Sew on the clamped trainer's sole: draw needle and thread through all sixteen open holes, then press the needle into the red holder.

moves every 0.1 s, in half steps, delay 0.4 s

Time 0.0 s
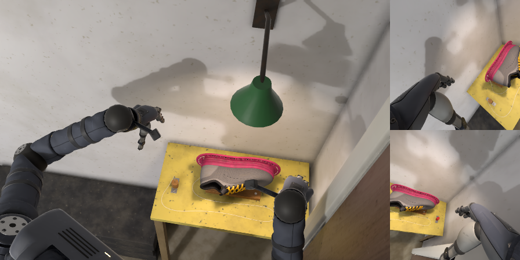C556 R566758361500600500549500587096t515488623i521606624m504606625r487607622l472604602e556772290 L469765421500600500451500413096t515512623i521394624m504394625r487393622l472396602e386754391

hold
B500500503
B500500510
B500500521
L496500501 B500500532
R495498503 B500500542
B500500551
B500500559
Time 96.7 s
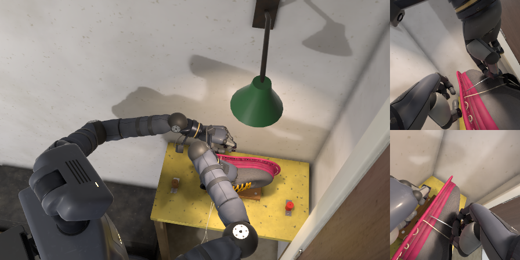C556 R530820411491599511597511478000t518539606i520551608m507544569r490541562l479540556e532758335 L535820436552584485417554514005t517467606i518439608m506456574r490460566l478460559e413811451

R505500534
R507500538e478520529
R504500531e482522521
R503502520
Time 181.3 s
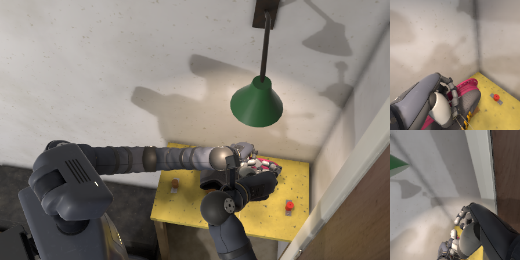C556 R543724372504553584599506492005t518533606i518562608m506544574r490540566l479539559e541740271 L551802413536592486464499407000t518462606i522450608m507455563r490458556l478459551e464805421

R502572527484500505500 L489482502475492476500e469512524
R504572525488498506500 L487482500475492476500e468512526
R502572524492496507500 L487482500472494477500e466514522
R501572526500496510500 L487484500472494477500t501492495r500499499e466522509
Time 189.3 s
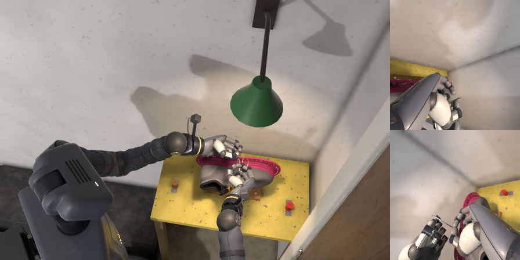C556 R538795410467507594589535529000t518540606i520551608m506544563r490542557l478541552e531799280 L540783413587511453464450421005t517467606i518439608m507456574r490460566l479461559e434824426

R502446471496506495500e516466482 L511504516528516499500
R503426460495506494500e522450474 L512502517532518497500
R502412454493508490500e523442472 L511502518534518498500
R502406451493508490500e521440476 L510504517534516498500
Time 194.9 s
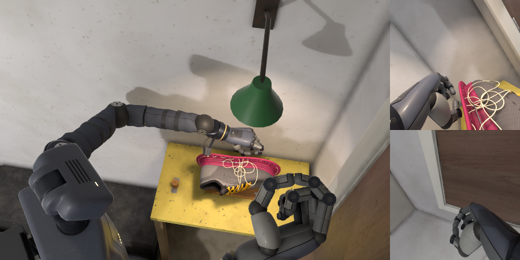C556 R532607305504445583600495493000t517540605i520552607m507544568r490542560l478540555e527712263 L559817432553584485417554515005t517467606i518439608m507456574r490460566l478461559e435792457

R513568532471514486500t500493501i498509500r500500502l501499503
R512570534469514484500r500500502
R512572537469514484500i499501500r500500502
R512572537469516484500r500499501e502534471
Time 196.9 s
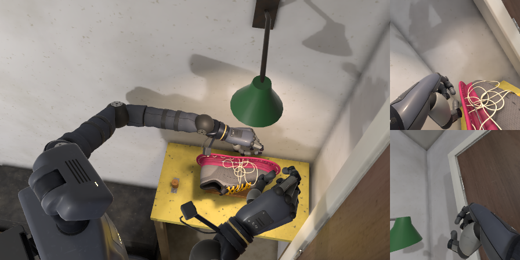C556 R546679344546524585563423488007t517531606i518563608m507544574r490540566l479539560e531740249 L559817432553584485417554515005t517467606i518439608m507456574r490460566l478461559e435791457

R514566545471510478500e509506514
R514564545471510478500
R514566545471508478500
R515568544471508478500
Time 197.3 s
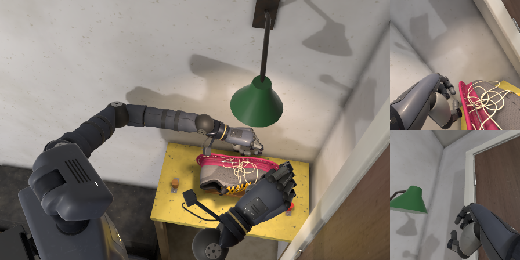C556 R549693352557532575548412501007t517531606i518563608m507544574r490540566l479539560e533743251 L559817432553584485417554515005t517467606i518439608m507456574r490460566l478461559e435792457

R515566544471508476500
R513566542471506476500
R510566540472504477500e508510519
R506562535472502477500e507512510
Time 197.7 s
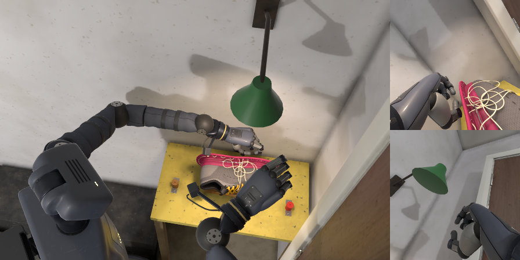C556 R553708362568537563534407518007t517531606i518563608m507544574r490540566l479539560e536746256 L559817432553584485417554515005t517467606i518439608m507456574r490460566l478461559e435791457

R504560528471498476500e503516502
R499560524472496474500e502520501
R496556519475494474500e499518494
R492554517475492476500
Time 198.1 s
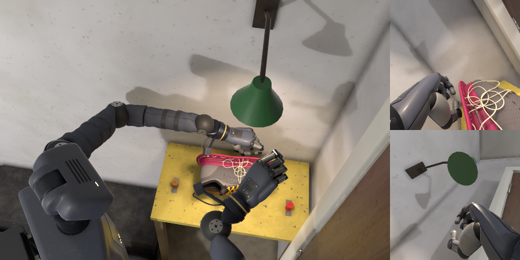C556 R556722370577536553517409537007t517531606i518563608m507544574r490540566l479539560e539749261 L559817432553584485417554515005t517467606i518439608m507456574r490460566l478461559e435791457

R492550511475490476500
R488548509475488476500
R487546508476486475500
R488546506475486474500
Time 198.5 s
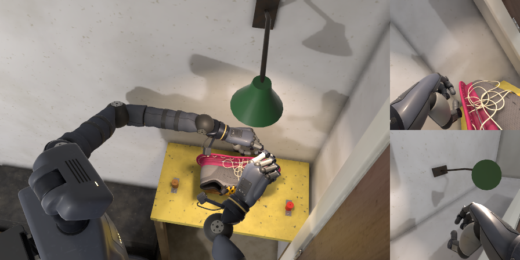C556 R555735375581531549498416555007t517531606i518563608m507544574r490540566l479539560e539753260 L559817432553584485417554515005t517467606i518439608m507456574r490460566l478461559e435791457

R488546506474486475500
R487546508475486476500
R487546508475486476500e494498491
R490548507475486476500e494494488
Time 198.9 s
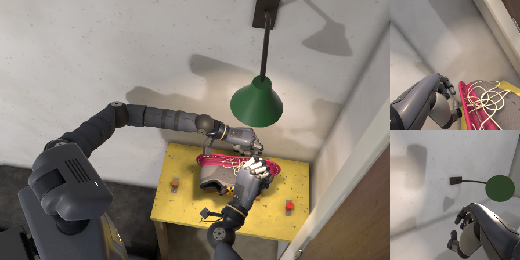C556 R552745377582524552477430568007t517531606i518563608m507544574r490540566l479539560e537756256 L559817432553584485417554515005t517467606i518439608m507456574r490460566l478461559e435791457

R490546507476486475500
R488544506476486475500
R485548506475486476500
R485550506475486476500
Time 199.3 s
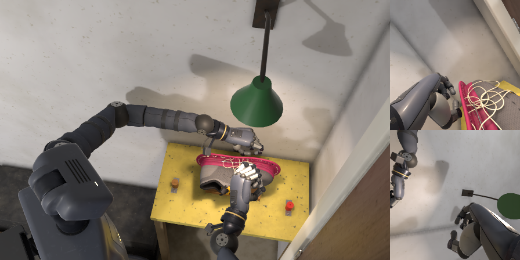C556 R550755378580519556459450576007t517531606i518563608m507544574r490540566l479539560e535756253 L559817432553584485417554515005t517467606i518439608m507456574r490460566l478461559e435792457

R484560508475486476500
R484572508475488476500
R481590508478488479500e506518515
R478600506483490482500e507532518
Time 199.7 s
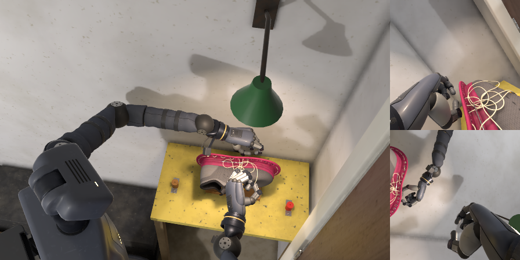C556 R547765380577515562443474578007t517531606i518563608m507544574r490540566l479539560e535755252 L559817432553584485417554515005t517467606i518439608m507456574r490460566l478461559e435791457

R479598504488494489500
R482590504494498495500
R486566502
R489542502
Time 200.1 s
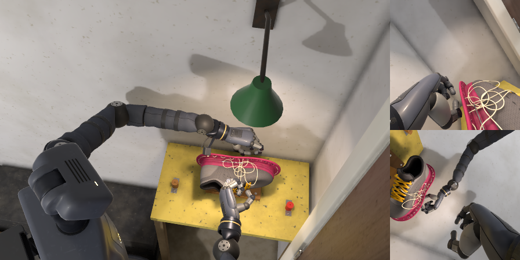C556 R542784382574512566434496575007t517531606i518563608m507544574r490540566l479539560e536759255 L559817432553584485417554515005t517467606i518439608m507456574r490460566l478461559e435791457

R494520501500500500500
R499508502
hold
R500500500
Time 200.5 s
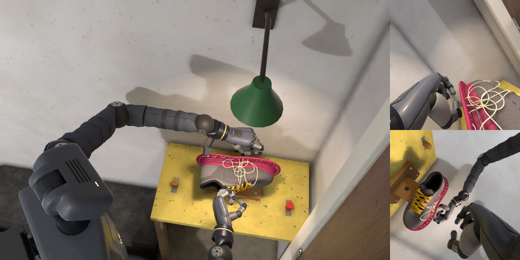C556 R539799382574512566433500574007t517531606i518563608m507544574r490540566l479539560e536769257 L559817432553584485417554515005t517467606i518439608m507456574r490460566l478461559e435792457

hold
hold
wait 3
R502500501
hold
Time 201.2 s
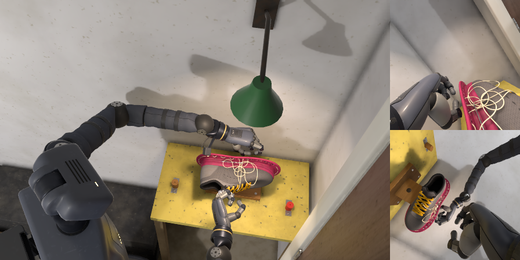C556 R539800383574512566433500574007t517531606i518563608m507544574r490540566l479539560e536770258 L559817432553584485417554515005t517467606i518439608m507456574r490460566l478461559e435792457

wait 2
R506484499500498500500 L500480500
R513468500500496500500 L500460503
R521448498500496500500 L500440503500498500500
R528434499500496500500 L498432499500496500500
R533422500500494500500 L497442490501490498500
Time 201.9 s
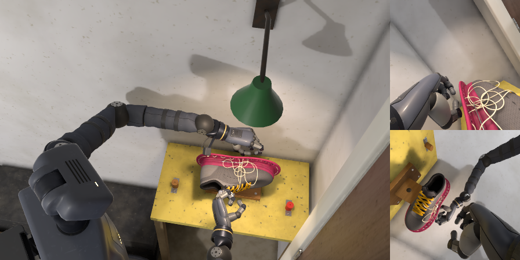C556 R539800383574512567433500574007t517531606i518563608m507544574r490540566l479539560e536769257 L559816432552584485417554515005t517467606i518439608m507456574r490460566l478461559e435791458

R537416500500492500500 L496460479504484498500
R538414499500492500500 L494480465505474496500
R538414499500494500500 L492488457506466495500
R538416499500494500500 L492492454508464493500
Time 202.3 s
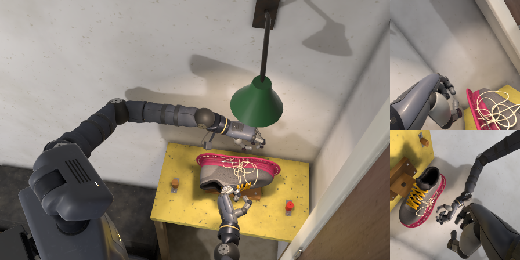C556 R545787383571512569430500572007t517531606i518563608m507544574r490540566l479539560e536760255 L559803432553584487417555513005t517467606i518439608m507456574r490460566l478461559e436788459

R536416499500494500500 L494492455508462493500e529552449
R533422500500494500500 L494496455508462493500
R530432500500494500500 L494498455508464493500
R523450500 L492504457506464495500
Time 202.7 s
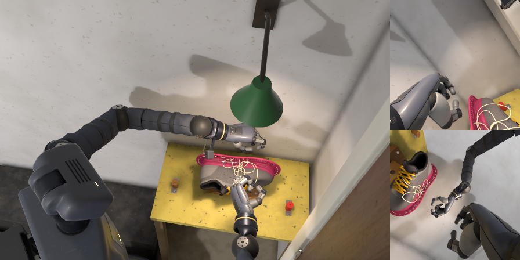C556 R553769383567512573427500568007t517531606i518563608m507544574r490540566l479539560e535747253 L557799425557582501418557498005t517467606i518439608m507456574r490460566l478461559e439799451

R516468499500498500500 L493512460506462495500
R507484500 L494524461508462493500
R503494500 L495534464509464494500
L492540467508464496500e524522435
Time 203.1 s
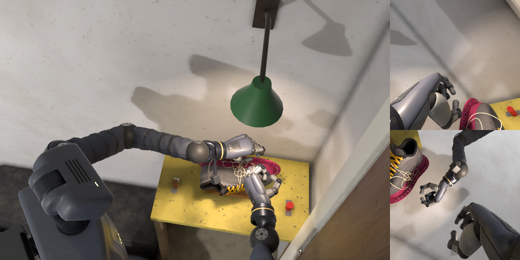C556 R560753383564512576424500565007t517531606i518563608m507544574r490540566l479539560e533738253 L556798416558579521424561479005t517467606i518439608m507456574r490460566l478461559e447808438

L492542467506464495500e524516435
L494540468508464493500
L494542468506464495500
L496538472506468495500e528498446
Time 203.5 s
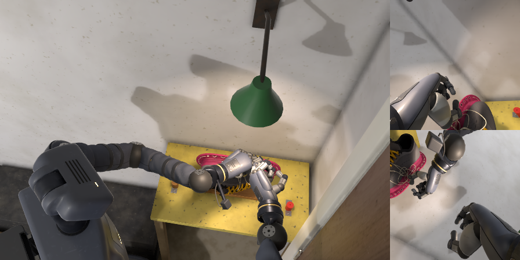C556 R561750383564512576423500564007t517531606i518563608m507544574r490540566l479539560e533737254 L554804409553575540435566462005t517467606i518439608m507456574r490460566l478461559e453815423

L496536479505472496500e530486467
L498532493504482498500e523484490
L501530506503492500500e514486508
L501520508500496500500e509486514
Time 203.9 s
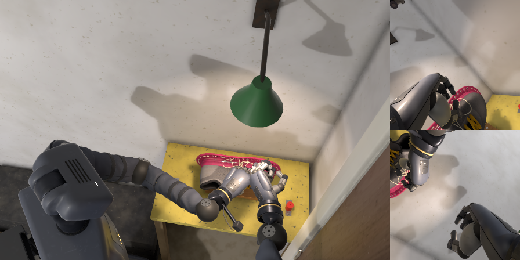C556 R561750383564512576423500564007t517531606i518563608m507544574r490540566l479539560e533737254 L552813402543571556450570449005t517467606i518439608m507456574r490460566l478461559e458816410

Le507490510
L500500500
hold
hold
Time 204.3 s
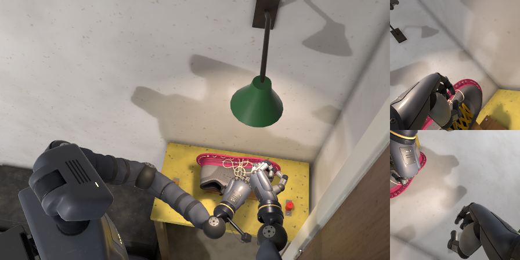C556 R561750383564512576423500564007t517531606i518563608m507544574r490540566l479539560e533737254 L552819401537568563458573446005t517467606i518439608m507456574r490460566l478461559e462813410

hold
L499500502
hold
L502506504e502494507
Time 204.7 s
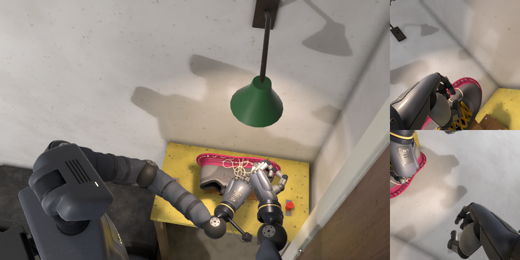C556 R561750383564512576423500564007t517531606i518563608m507544574r490540566l479539560e533737254 L552819402537568563458573446005t517467606i518439608m507456574r490460566l478461559e462813410

L506514512e505486516
L510520520e504488518
L510522520e497500508
L508518516e491508498
L506512512
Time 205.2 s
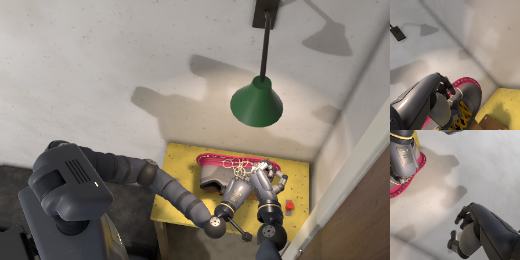C556 R561750383564512576423500564007t517531606i518563608m507544574r490540566l479539560e533737254 L553821403537568563458573446005t517467606i518439608m507456574r490460566l478461559e463811412

L504506505
L500504503
hold
hold
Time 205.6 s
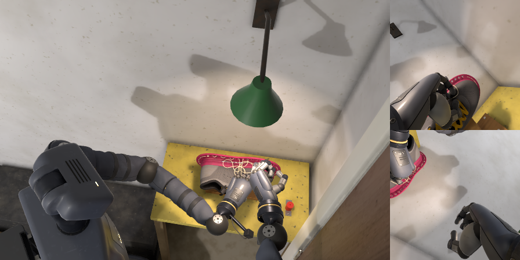C556 R561750383564512576423500564007t517531606i518563608m507544574r490540566l479539560e533737254 L555825406537568563458573446004t517467606i518439607m507456574r490460566l478461559e462812412

L500504503t500495500i500504501
hold
Li500504500
Li500505500
hold
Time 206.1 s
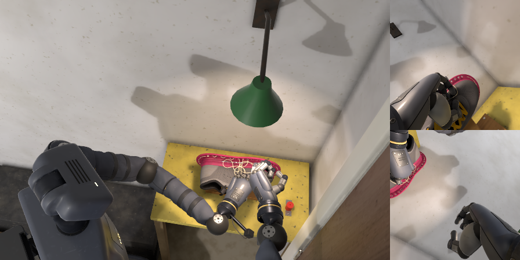C556 R561750383564512576423500564007t517531606i518563608m507544574r490540566l479539560e533737254 L555825406537568563458573446003t517466606i518440607m507456574r490460566l478461559e462812412

Lt500499500i500504500
Lt500498500i500504500
Lt500497500
Lt500496500i501504499
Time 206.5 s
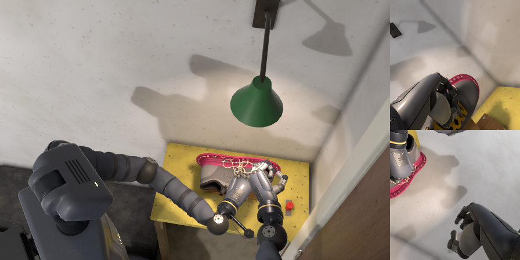C556 R561750383564512576423500564007t517531606i518563608m507544574r490540566l479539560e533737254 L555825407537568563458573446000t517462606i519446607m507456574r490460566l478461559e462812412

Lt500496500i501504499
Lt500495500
hold
Lt500494499
Lt501498498i500502498
Lt501495497i500505497m500500499r500500499l501500499
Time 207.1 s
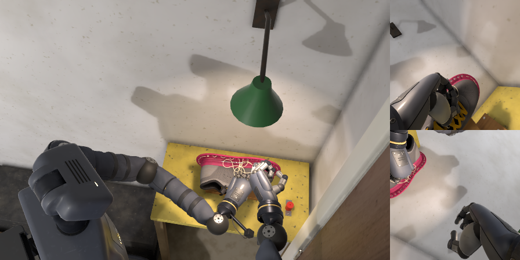C556 R561750383564512576423500564007t517531606i518563608m507544574r490540566l479539560e533737254 L555825407537568563458573446000t517459608i520449609m507456574r490460566l478461559e462812412

Lt502493495i501507495m500500497r500500497l501499497
Li501506496
Li502507496m500500497r500500497l501500497
Lt502492495i502507495m500500497r500500497l500500498
Li501508495m500500497l500500498
Lt501495497i498504497m500500497r500500497l500499498
Li500505497m500500497l501499498
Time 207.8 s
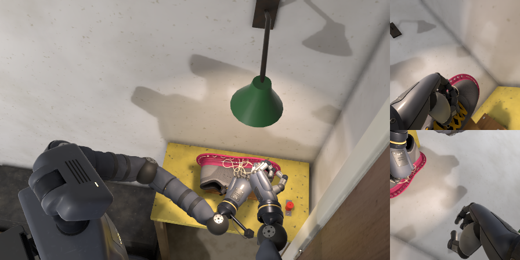C556 R561750383564512576423500564007t517531606i518563608m507544574r490540566l479539560e533737254 L555825407537568563458573446000t517458607i520449608m507456571r490460563l479460556e462812412

Lm500500497r500499497l500499498
Lm500500497l500499498
Lm500499498
Lt502494497r500499499
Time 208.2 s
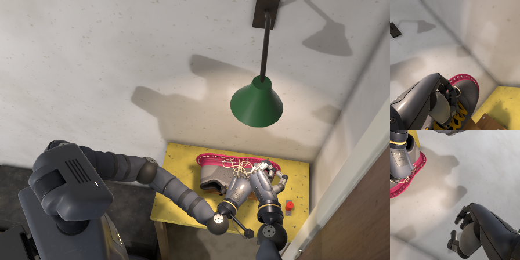C556 R561750383564512576423500564007t517531606i518563608m507544574r490540566l479539560e533737254 L555825407537568563458573446000t516459607i520450608m507456567r490460559l479460553e462812412

hold
Lr500498499
hold
L500500503
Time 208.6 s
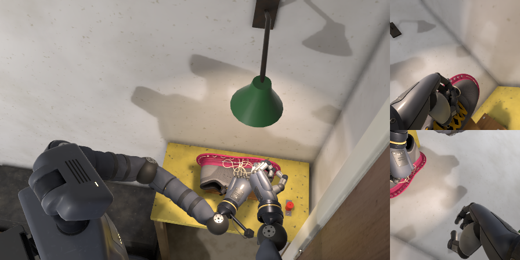C556 R561750383564512576423500564007t517531606i518563608m507544574r490540566l479539560e533737254 L555825407537568563458573446000t516459607i520450608m507455564r490459557l478459552e462812412

hold
hold
L492488491t502493497i501506497m500500499
L484472481500502500500i501506496
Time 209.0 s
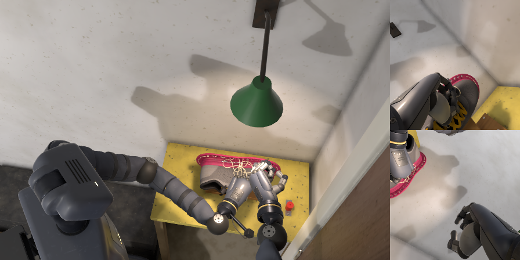C556 R561750383564512576423500564007t517531606i518563608m507544574r490540566l479539560e533737254 L555825407537568563458573446000t516459607i520450608m507455564r490457557l478459551e462812412

L480452477497506500500t502494497i500505497
L479436484497512500500
L481426498499516502500r499500500
L484424511499518502500m500500501e495478549
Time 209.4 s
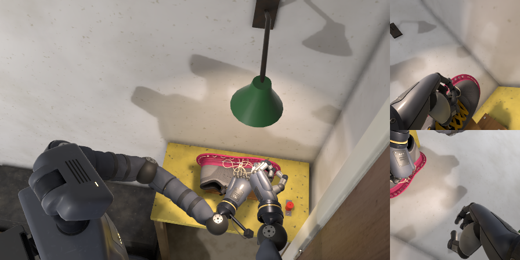C556 R561750383564512576423500564007t517531606i518563608m507544574r490540566l479539560e533737254 L553823405537568563458573446000t517458607i523450608m507455563r490457557l478459551e462812413

L486424515496520502500i499505497e496474552
L488424513496520502500e495476546
L486424512499520502500e493476542
L486424512499520502500e494474541
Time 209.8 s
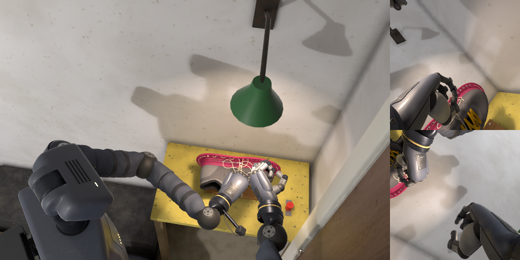C556 R561750383564512576423500564007t517531606i518563608m507544574r490540566l479539560e533737254 L549808404543570557451571450000t516458607i521450608m507455563r490458557l478459551e461809420

L485426514496520502500e496474539
L485426516496520502500e494472538
L486424519497520500500e494470538
L486426519497522500500e492468537
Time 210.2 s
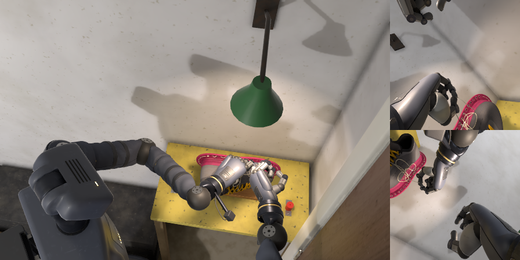C556 R561750383564512576423500564007t517531606i518563608m507544574r490540566l479539560e533737254 L547791406550572548443570457000t516458607i520450608m507455564r490458557l478459551e459804430

L484426521496522502500e491470536
L485426524496520502500e491464536
L485428524497520500500
L485428526497522500500
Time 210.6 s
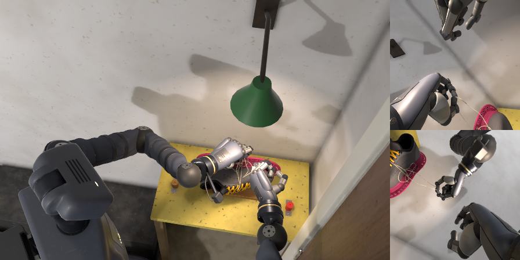C556 R561750383564512576423500564007t517531606i518563608m507544574r490540566l479539560e533737254 L544775409556573538436568464000t516458607i520450608m507455564r490458557l478459551e458797438

L485428526496522502500
L485426526496520502500
L484428525496520502500
L485432524497520500500
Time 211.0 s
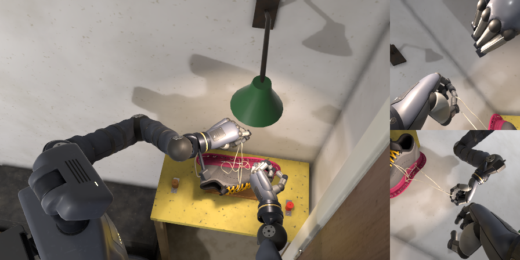C556 R561750383564512576423500564007t517531606i518563608m507544574r490540566l479539560e533737254 L541759414561575527430566474000t516458607i520450608m507455564r490458557l478459551e456790445

L488446519499518502500
L492462514499512502500
L497478508
L499492504500502500500
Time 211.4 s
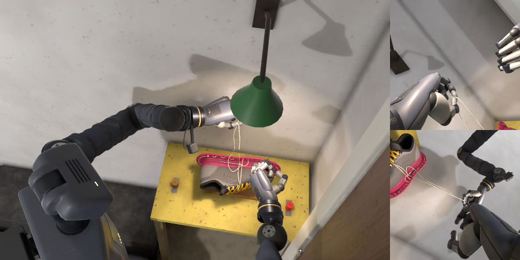C556 R561750383564512576423500564007t517531606i518563608m507544574r490540566l479539560e533737254 L537744419563576515426565483000t516458607i520450608m507455564r490458557l478459551e454781451

hold
hold
hold
hold
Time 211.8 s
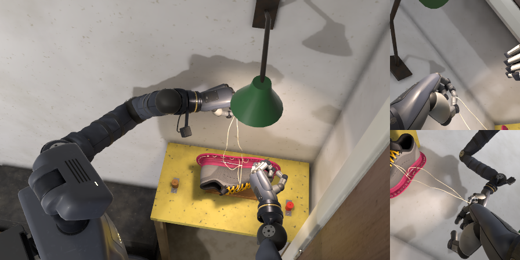C556 R561750383564512576423500564007t517531606i518563608m507544574r490540566l479539560e533737254 L536738421563577511424564487000t516458607i520450608m507455564r490458557l478459551e454778453

hold
hold
hold
hold
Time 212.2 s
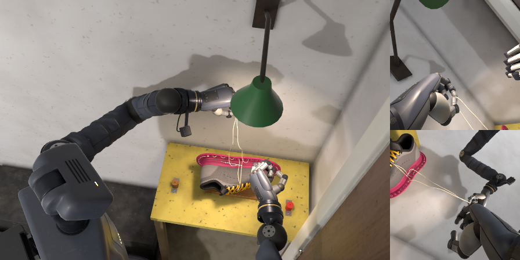C556 R561750383564512576423500564007t517531606i518563608m507544574r490540566l479539560e533737254 L536738421563577511424564487000t516458607i520450608m507455564r490458557l478459551e454778453

hold
hold
hold
hold
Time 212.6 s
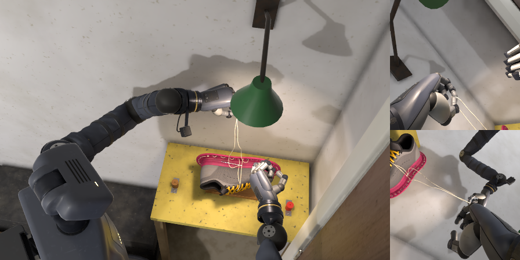C556 R561750383564512576423500564007t517531606i518563608m507544574r490540566l479539560e533737254 L536738421563577511424564487000t516458607i520450608m507455564r490458557l478459551e454778453

hold
hold
hold
hold
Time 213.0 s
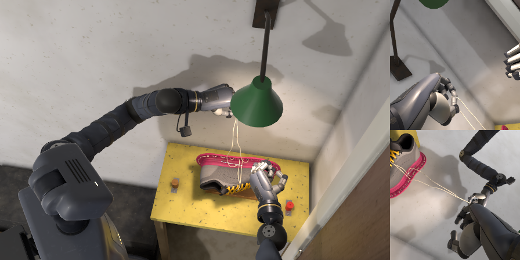C556 R561750383564512576423500564007t517531606i518563608m507544574r490540566l479539560e533737254 L536738421563577511424564487000t516458607i520450608m507455564r490458557l478459551e454778453

hold
hold
hold
hold
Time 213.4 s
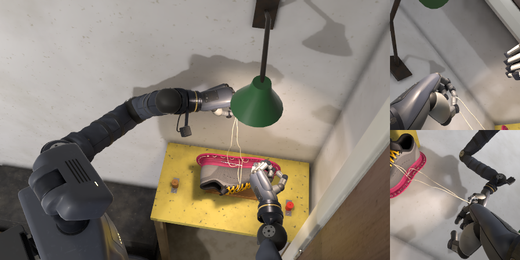C556 R561750383564512576423500564007t517531606i518563608m507544574r490540566l479539560e533737254 L536738421563577511424564487000t516458607i520450608m507455564r490458557l478459551e454778453

hold
hold
hold
hold
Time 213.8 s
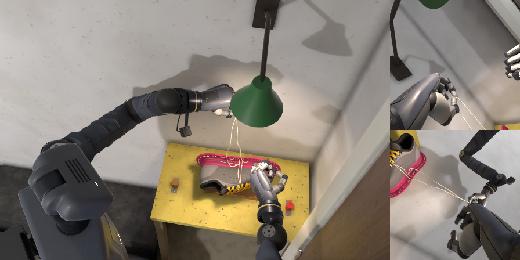C556 R561750383564512576423500564007t517531606i518563608m507544574r490540566l479539560e533737254 L536738421563577511424564487000t516458607i520450608m507455564r490458557l478459551e454778453

hold
hold
hold
hold
